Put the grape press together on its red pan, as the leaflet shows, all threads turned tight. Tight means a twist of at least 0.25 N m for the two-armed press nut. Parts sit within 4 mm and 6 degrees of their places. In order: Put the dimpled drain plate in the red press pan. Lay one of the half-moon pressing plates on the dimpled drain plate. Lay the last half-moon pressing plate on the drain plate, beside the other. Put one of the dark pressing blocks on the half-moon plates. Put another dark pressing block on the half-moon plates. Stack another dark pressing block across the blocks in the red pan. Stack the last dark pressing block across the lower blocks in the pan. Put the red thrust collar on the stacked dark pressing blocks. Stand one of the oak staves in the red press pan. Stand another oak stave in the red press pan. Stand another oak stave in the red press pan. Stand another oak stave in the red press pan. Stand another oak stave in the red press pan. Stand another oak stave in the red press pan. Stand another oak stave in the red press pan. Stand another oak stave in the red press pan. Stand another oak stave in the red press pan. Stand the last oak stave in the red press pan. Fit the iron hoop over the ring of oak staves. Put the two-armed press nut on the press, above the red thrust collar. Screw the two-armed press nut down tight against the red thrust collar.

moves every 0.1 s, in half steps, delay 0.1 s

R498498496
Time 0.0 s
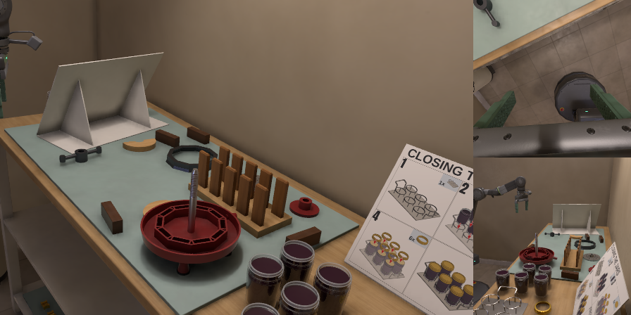C524 R374591494500600500537500407110e311559432

R498496496
R498488496e500490500
R499478498e500478500
R499468498e499468498
R497462497e499462498
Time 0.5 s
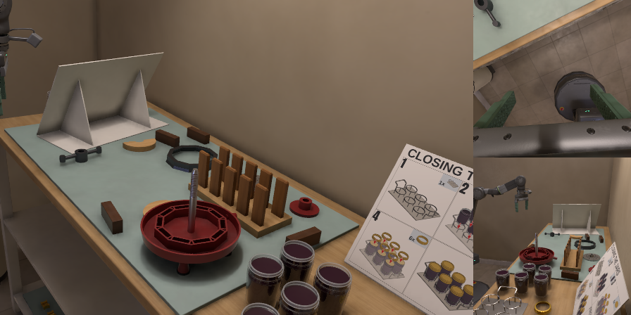C524 R375589494500600500537500407110e311557432

R497452497e500460500
R498444496e502460504
R499448498e502460504
R498456496e500458500
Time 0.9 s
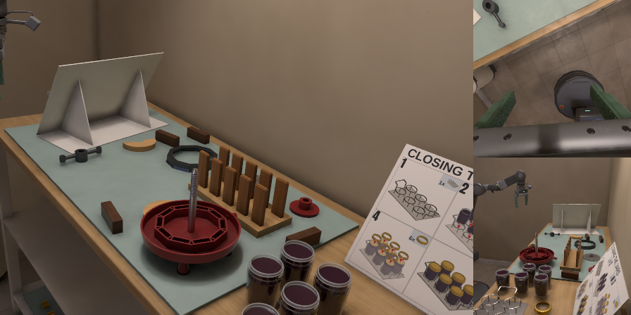C524 R374579494500600500537500407110e311549432

R498458496e499458498
R498456496e500458500
R499454498e500458500
R498454496e500456500
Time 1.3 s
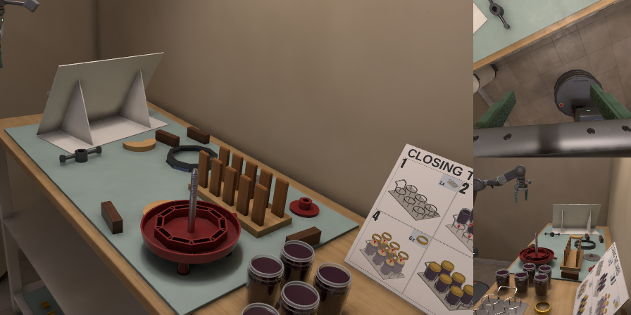C524 R374570494500600500537500407110e311540432

R498454496e500456500
R498456496e499456498
R498456496e500456500
R498454496e500458500
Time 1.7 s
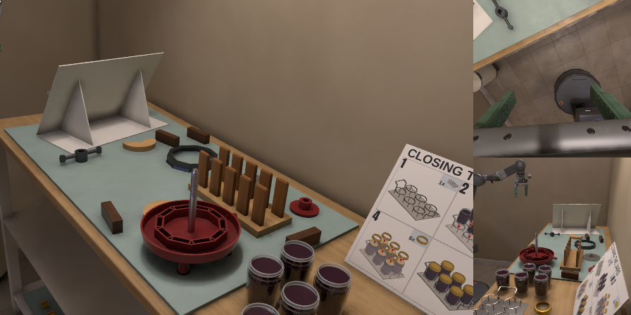C524 R374562494500600500537500407110e311530432

R498454496e500458500
R498458496e499458498
R498458496e500458500
R498458496e500458500
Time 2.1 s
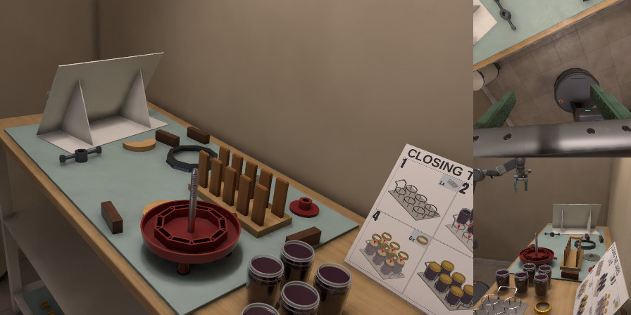C524 R374551494500600500537500407110e311521432

R497456497e500458500
R497458497e500458500
R498456496e500458500
R498456496e500458500
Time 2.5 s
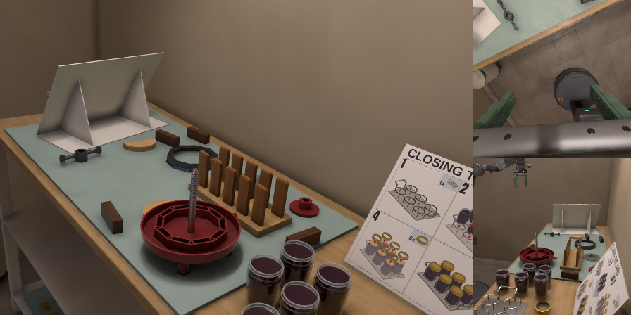C524 R374542494500600500537500407110e311512432

R498456496e500458500
R498460496e499458498
R498466496e498456496
R498474496e498462496
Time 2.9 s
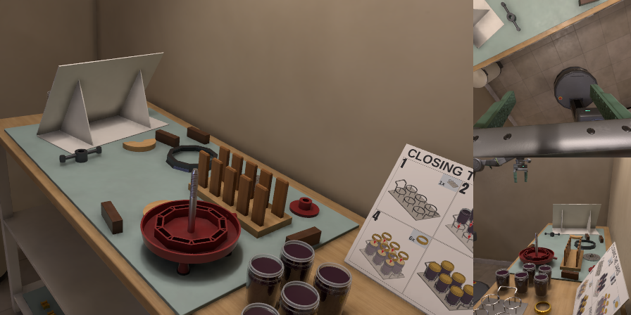C524 R374534494500600500537500407110e311503432

R498484496e499478498
R498492496
hold
hold
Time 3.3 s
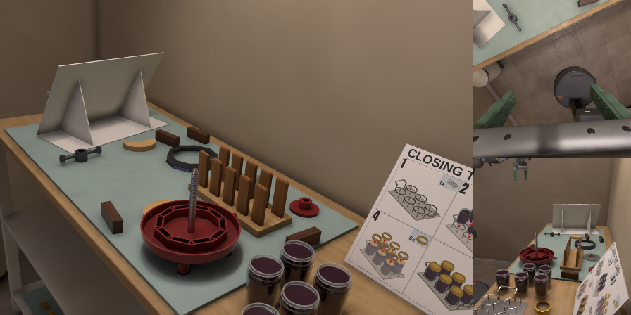C524 R374530494500600500537500407110e311498432

hold
R507512482500500500460
R520528465500496500460
R534546444500488504460
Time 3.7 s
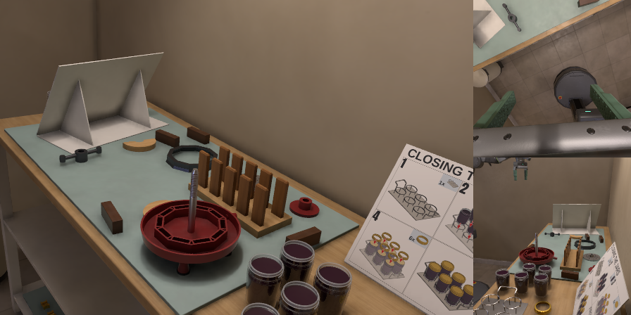C524 R375532493500600500537500407110e311497431

R542558432497480508500
R549566427495474509460
R551566428493470509479
R560564433491470510500
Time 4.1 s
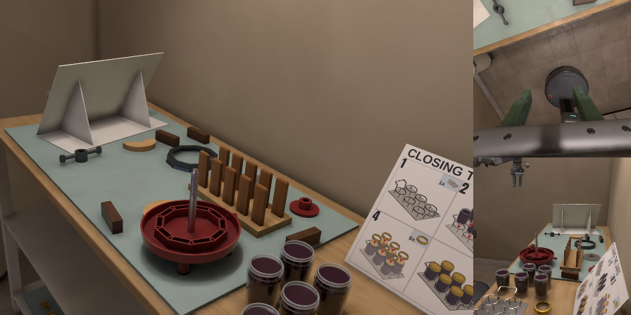C524 R384544480495600497549500413051e314496425

R569562438491468510500
R576560445491466510500
R580556448490466511500
R577554447489466509500
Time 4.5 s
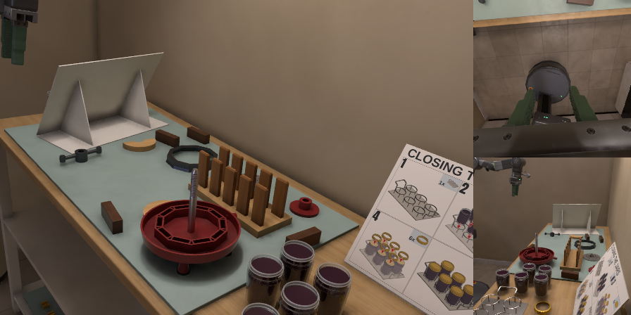C524 R399558467488599490569500427050e325502426

R575550441488464507500
R565542428488464507500
R557538416487464506500
R551532406487464506500
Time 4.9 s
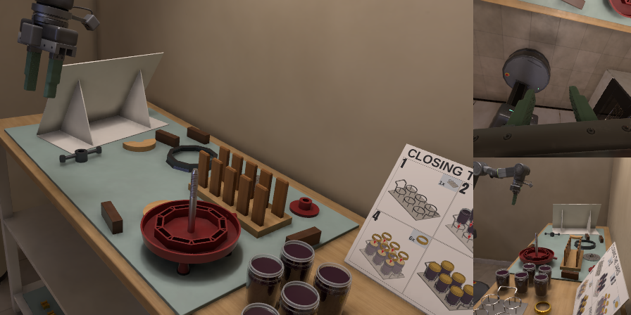C524 R415569454485596478585501448050e339512428

R547528401486466504500
R547528397485466505500
R547526397486466504500
R550526400486466502500
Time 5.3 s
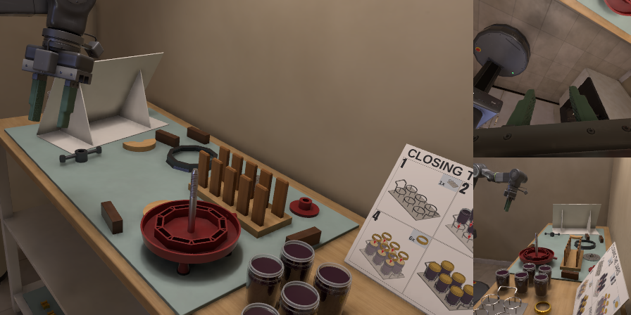C524 R424575436488594467595500468050e345514423

R556524404487468499500
R572520419487470499500
R583516440489474500500
R574508466491480500500
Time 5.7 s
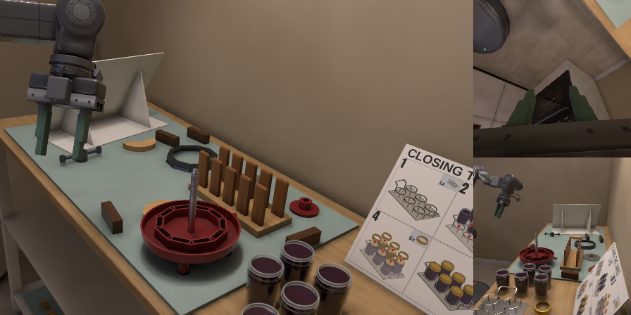C524 R439581413497589454600500494050e352518418

R554502483493488499500
R524498496497494499500
R506498498499498498500
R497496499
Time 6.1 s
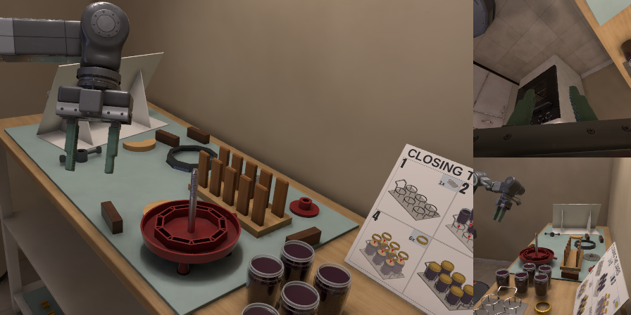C524 R451583408501587450600501505050e360527418

hold
hold
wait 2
R496496500
hold
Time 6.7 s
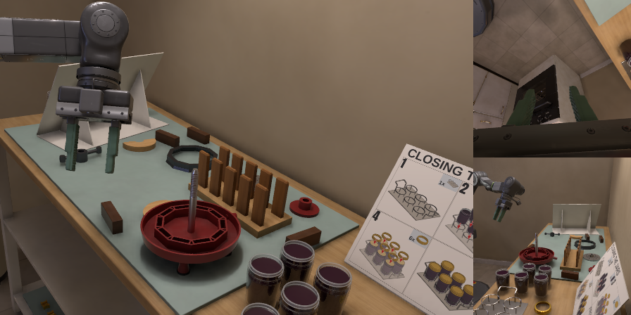C524 R451583408502587450600500505050e360527418

hold
hold
hold
B505500502
B513500506
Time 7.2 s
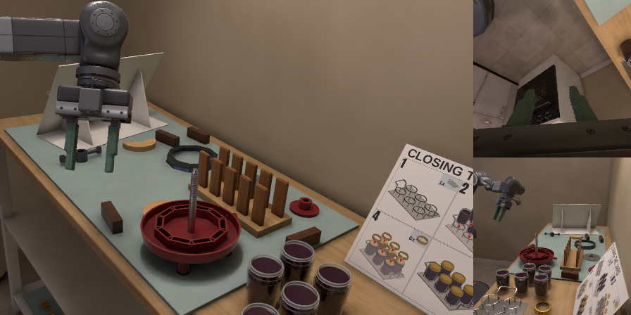C524 R451582408502587450600500505050e360527418

B522500512
B531500516
B539500520
B546500524
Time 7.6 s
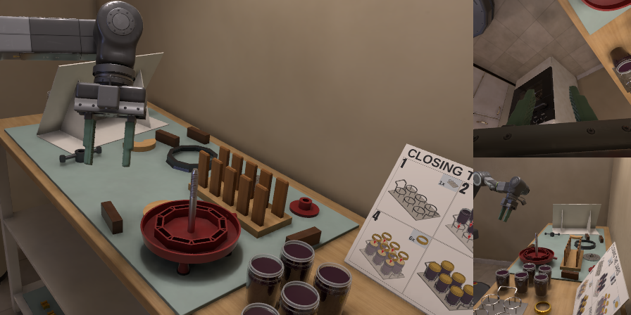C524 R458582417504587450600500508050e367527424

B552500527
B558501530
B562501532
B565501534
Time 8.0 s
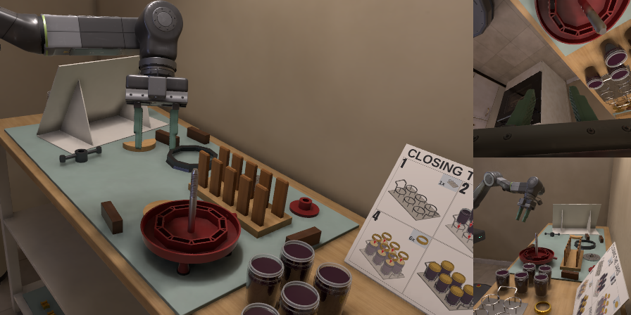C524 R475582439508587451599500516050e384527439

R497498499 B567501535
B568501535
B567501534
B565501534
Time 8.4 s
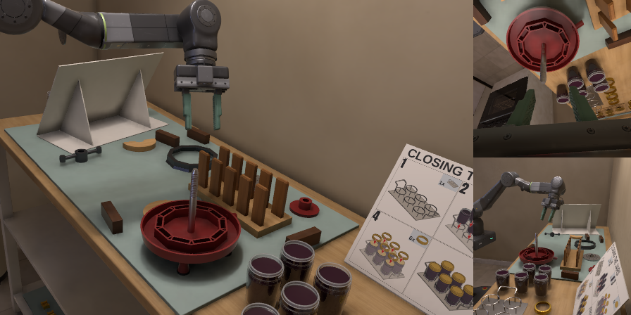C524 R492582467512587452597500525050e404527461

B562501532
B558500530
B553500527
B546500524
